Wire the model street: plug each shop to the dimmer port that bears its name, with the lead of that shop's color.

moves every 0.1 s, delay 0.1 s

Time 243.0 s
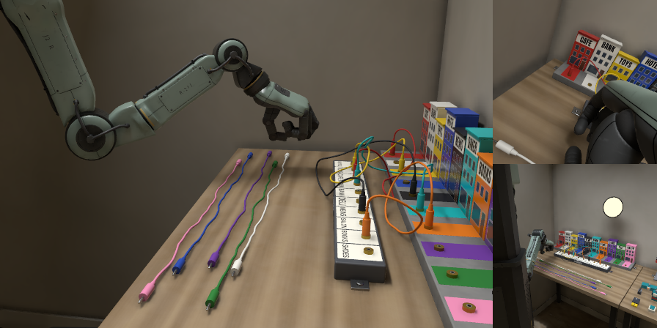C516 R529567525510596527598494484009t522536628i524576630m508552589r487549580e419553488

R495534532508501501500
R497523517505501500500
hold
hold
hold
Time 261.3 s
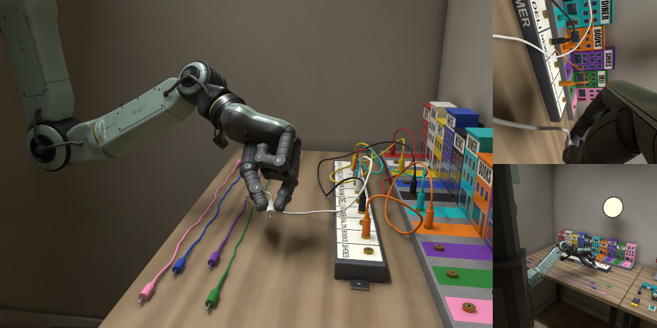C516 R512560412496569428597486480000t518544648i522568651m508552578r487550569e405555477

R534481549518509492500i503483494m500501498r500502498
R534484550519509492500
R534486550520509491500
R534488549520509490500
R534490549520509490500
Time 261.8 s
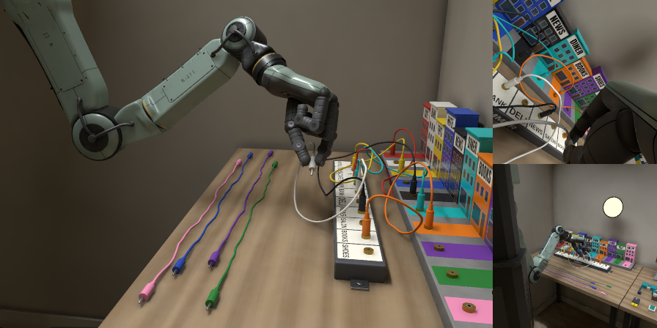C516 R531551441499590457589481458000t518545648i522568651m508554575r487552567e428550478

R533491550521509491500
R533492550521509491500
R533493550520509490500
R532495550520509490500
R532496549519508490500
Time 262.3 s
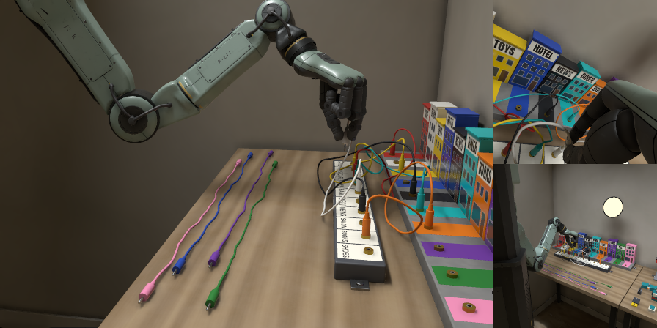C516 R551547470513599493576486436000t518545648i522568651m508554575r487552567e444542484

R533497549519508491500
R533499550519508491500
R534503550518508491500
R535508546517508491500
R537520532515507492500
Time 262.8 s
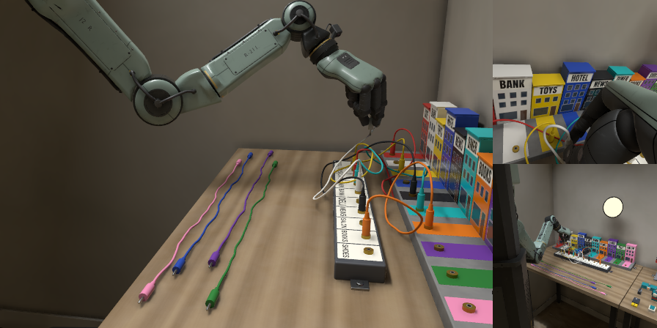C516 R571547499530592523563499422000t518545648i522568651m508554575r487552567e454535492

R536533517513506493500
R525537505508503495500
R511534500503501497500
R502520498
R499507498500500499500
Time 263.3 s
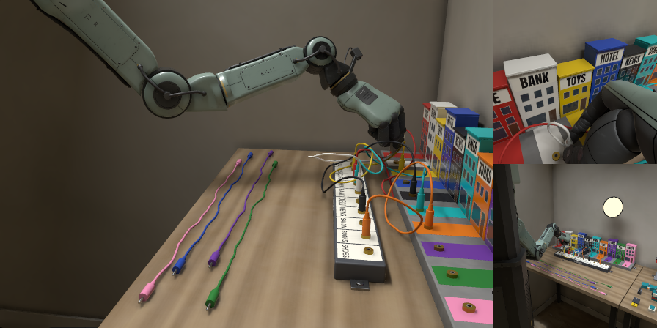C516 R584563507539585535557507418000t518545648i522568651m508554575r487552567e459532494

Rt503513496i502485495
Rt502509498i501489497
Rt502507498i501491497m500500501
Rt502508498i502490497r500499501
hold
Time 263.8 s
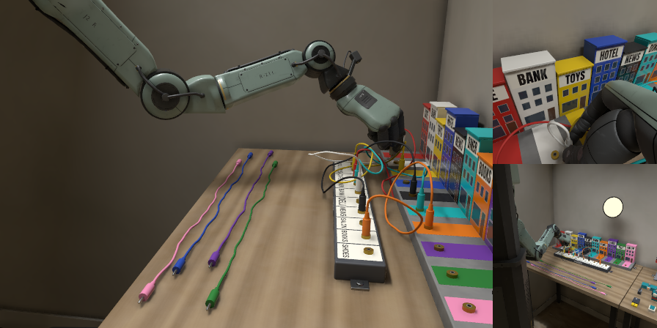C516 R584564506540585535557506418000t518544649i521568651m508554576r487552567e458532493

R504500503
R510499509
R512499511
R508502508
R504504504
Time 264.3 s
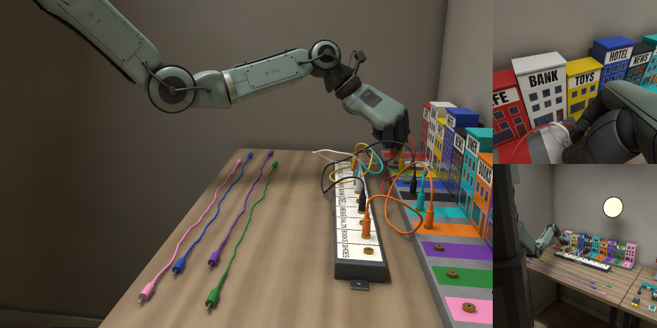C516 R588564510540585535557507418000t519544649i522568651m508554576r487551568e461529495

R501505501
R500505500
R499505500
R500503500
hold
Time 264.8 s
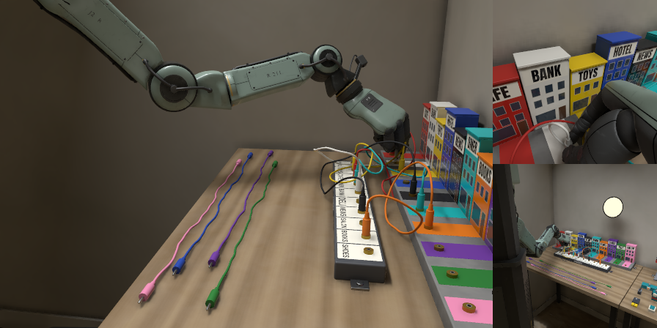C516 R589567510540585535557506418000t519544649i522568651m508554576r487551568e462528495

hold
R499503500498500499500
R499506501497500498500t502512496i502487495m500500501
R499508501t502516495i502483494
R500508500t502519494i503481493m500501500
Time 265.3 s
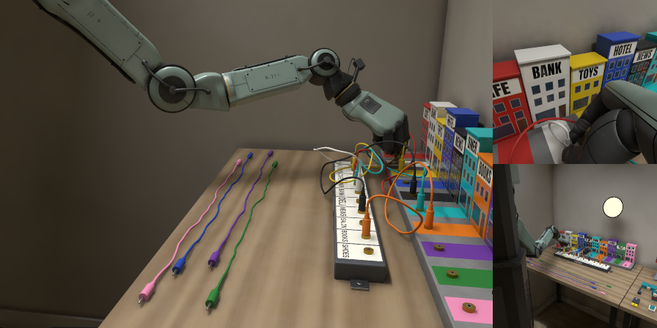C516 R589568510541585532557503418000t519544649i522568651m508554577r487551568e461529496

Rt502521493i503478492m500500499
Rt503524491i505476490
Rt503526490i505473488
Rt504529488i506471486
Rt503528488i505471487
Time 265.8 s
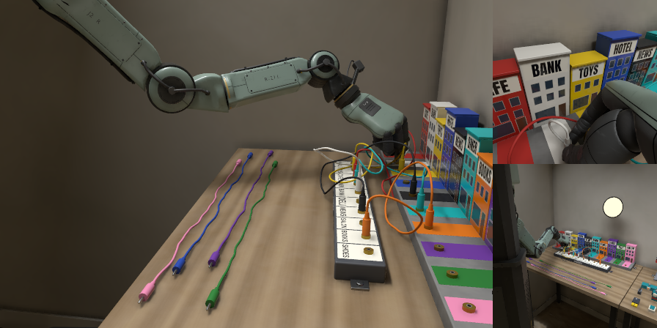C516 R589569510542585532557503418000t519544649i522567651m508554576r487551568e461529496

R500502500t503521492i504480491m500500502r500499502
R500500500t501506497i501495497m500500505r500498507
R501499500499500500500t500495500i498506499m500498510r500498510
Rt500493501i498507500m500500508r500498509
R502498501497500498500t500493501i498507500
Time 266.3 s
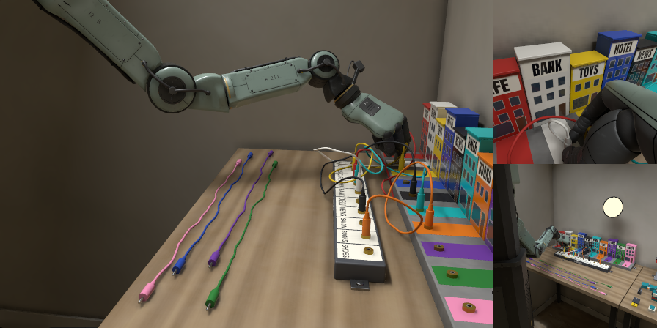C516 R589569510542585532557502418000t519542648i522570650m508552584r487549576e461529496

R503497502495500496500t500496500i499503500m499500503
R502497502t500499500m499500503
Rt500501500
Rm500500502
R500500500m500499502
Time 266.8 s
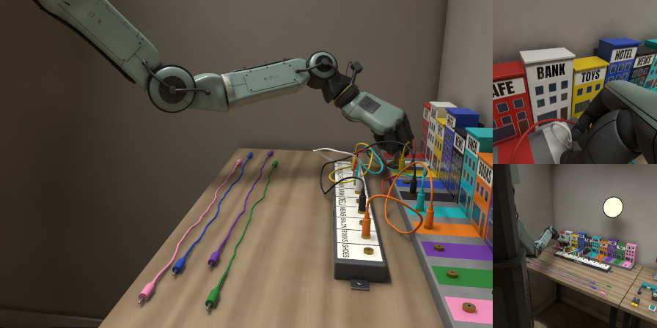C516 R590568511544585528557497418007t519538649i521575650m508553589r487548579e460529497

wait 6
Rm500501500
hold
hold
R499499501t500504500i500498501m500500499
R499498501t500506500i500496501
Rt500506500i500495500
Rt500501500i501493500
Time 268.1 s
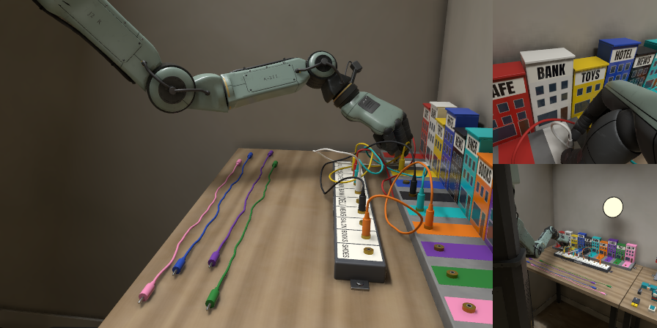C516 R590568511544585528557497418003t519541649i521573651m508553590r487548579e460529497

Ri501493500
R500501500t501512496i502488496m500500499r500501499
Rt503524492i504478491m500500496r500500497
R500501500t504533487i506471486r500500496
Rm500500496
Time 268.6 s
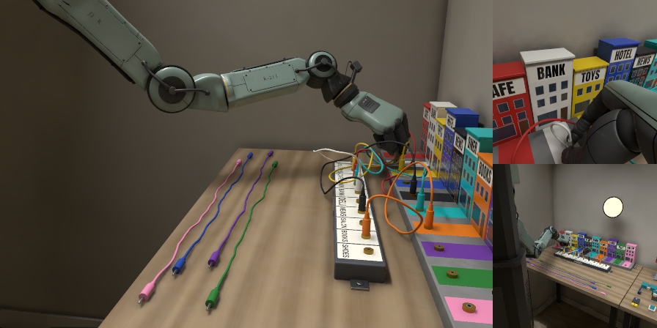C516 R590568511544585528557497418000t519543649i522568651m508553588r487549578e460529497

R500501499m500500496r500500497
R500502499t504531488m500500496r500500497
R500503500m500500496r500500497
Rm500500496r500501497
R500503500499500500500r500501497
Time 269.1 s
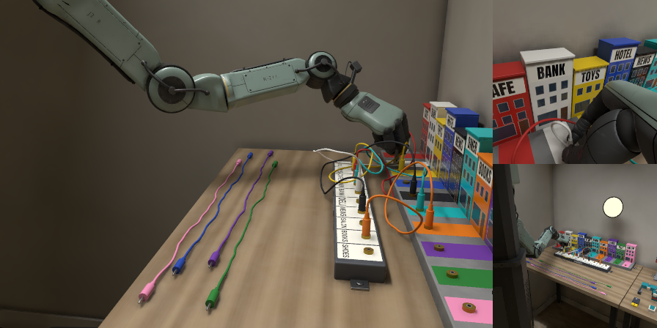C516 R590568511545585528557497418000t519544649i522568651m508553581r487548573e460529497

Rm500500497r500501497
Rm500501497r500501497
hold
R500506499
R500509499m500500499r500502499
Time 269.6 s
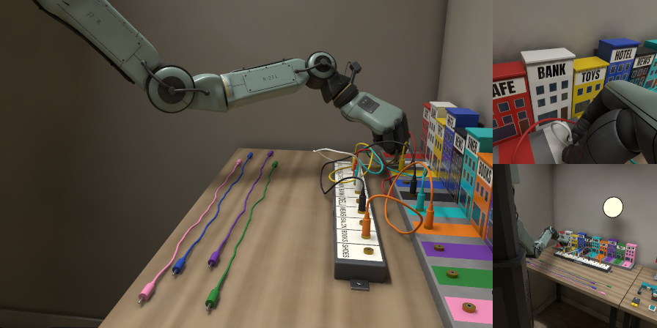C516 R590568511545585528558496418000t519544649i522568651m508554577r487550568e460530497

R499512499
R499514500
R500514500
R500515500
R500515500
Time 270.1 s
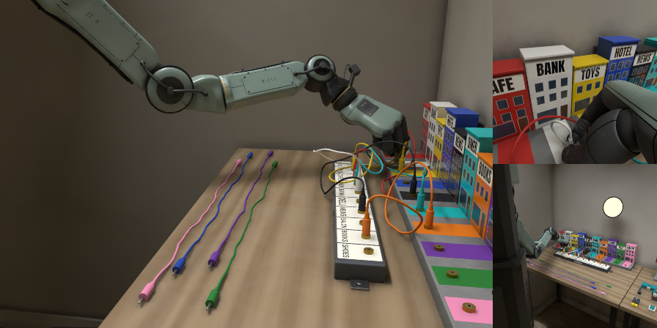C516 R589569511546584528557496418000t520544649i522568651m508554576r487552567e460530497

R500516500
hold
hold
R500510500
R500505500
R501504500
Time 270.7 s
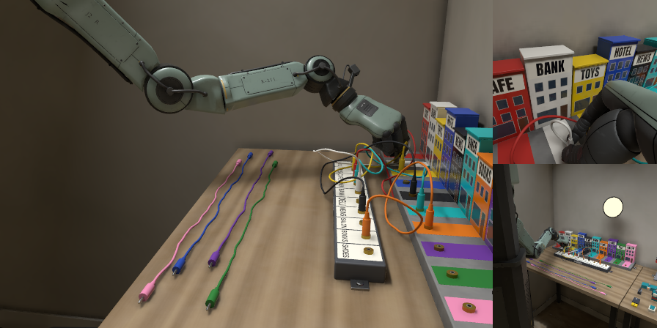C516 R589569511546584528557496418000t520544649i522568650m508554576r487552567e460530497

hold
hold
R500502500t502516495i503485495
R499499500t499500500i500499500
R495493498t500499500i500501500
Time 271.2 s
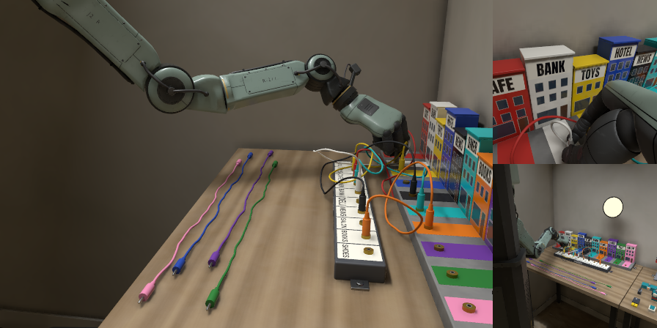C516 R589569511545585528557496418000t519543649i522568651m508554576r487552567e460530497

R490486495
R483476493498497501500t501499499i500500499
R476470494496493503500t500498500i499503500m500500502r500499503
R467473500494490504500t500495500i499506500m500496505r500499506
R463480506494490505500t500494500i499507500m500500506r500499506
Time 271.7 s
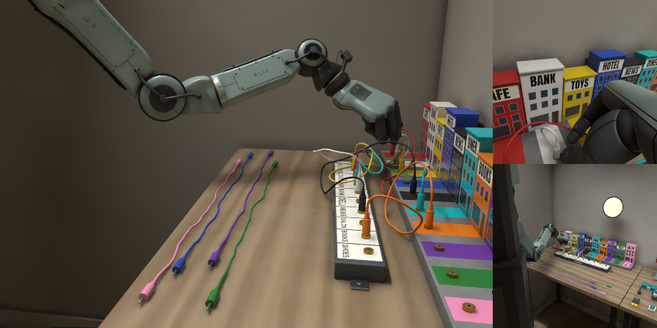C516 R582559508542587527561495421001t519542649i522569650m508554576r487552568e455534495

R475489506496493504500m500498507r500499507
Rm500501508r500499506
R500501501r500498505
Rm500501504
hold
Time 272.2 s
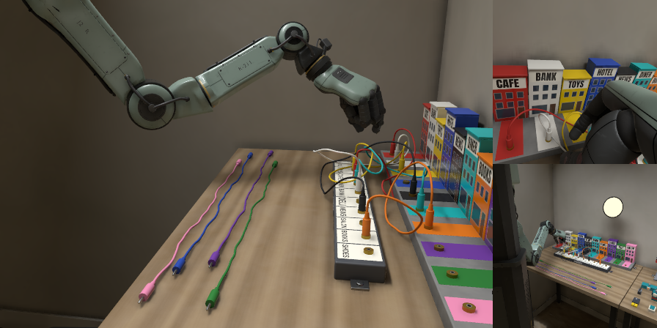C516 R571554510535590525569493428009t519536649i521576650m508552587r487549578e450538495

Rt500495501i499507501
Rt500481503i499523503
Rt500464501i499538500m500500501
Rt500459498i500539497
Rt500469496i500526495r500500501
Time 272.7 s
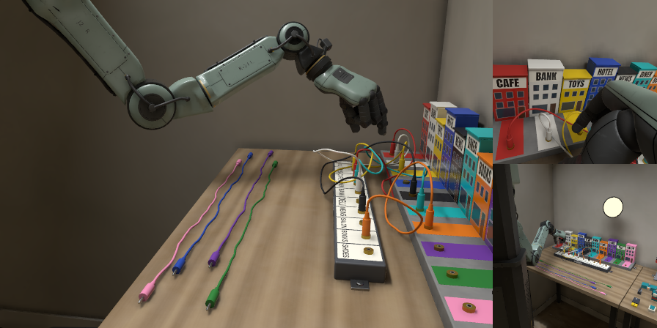C516 R571554510535590526569494428039t519518651i519599653m508552589r487548579e450538495

hold
hold
hold
hold
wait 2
R493501500500499500500t500502501i500491502
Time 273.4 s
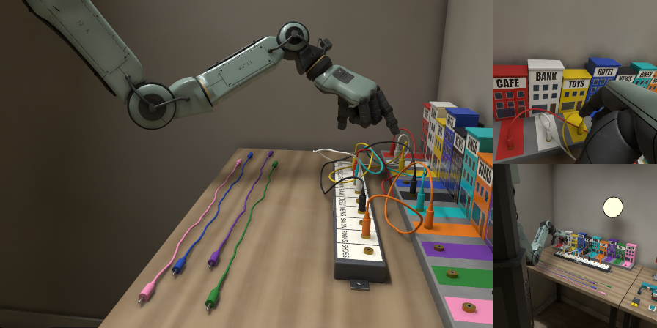C516 R571554510535590526569494428083t519487647i519625648m508552590r487548580e450538495

R487503501500498500500t500506501i500488502
R484504502500498500500t500509501i500486501
R484504502500497500500t500511501i500489500
R484504502500497500500t500509501i500490500
R485504501500497500500t500506499i500490496
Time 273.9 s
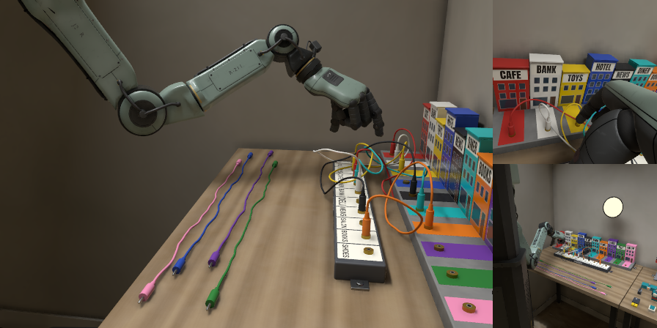C516 R565555511534590527572494431066t519496650i520609650m508552590r487548580e444542494

R483504502500496501500t500505498i500489490
R482504502500494501500t500507499i501490485
R481504502499492501500t500509499i502491485
R481505502499492501500t500509495i502491490
R481504502500493501500t501511488i502491496
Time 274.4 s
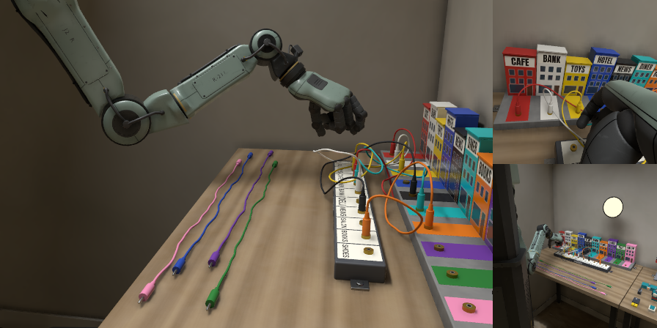C516 R555558513530591529579494438045t519508648i521591635m508552590r487548580e436546492

R481504502500493501500t502511482i501490499
R481505502500492501500t502510485i501495500
R482505502500492501500t502510492i501495500
R482504502500493501500t501510497i501496500
R481505502500493501500t500508499i500497500
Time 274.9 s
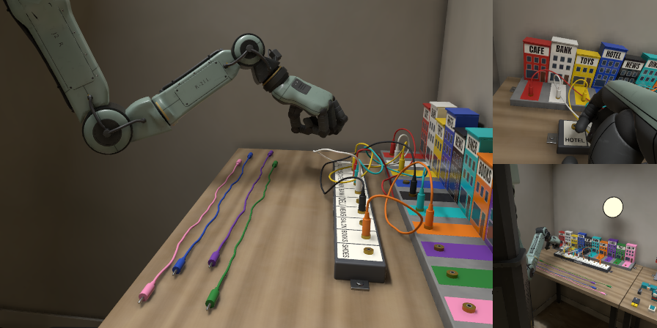C516 R544560514525591533587494450022t522525629i523580630m508552590r487548580e427550489

R482505502500492501500t500506500
R482505502500492501500t500502500
R482506502500492501500t500502500
R482507502500493501500t500503500
R482508502500493501500t501503499i501496499m500500499r500500499
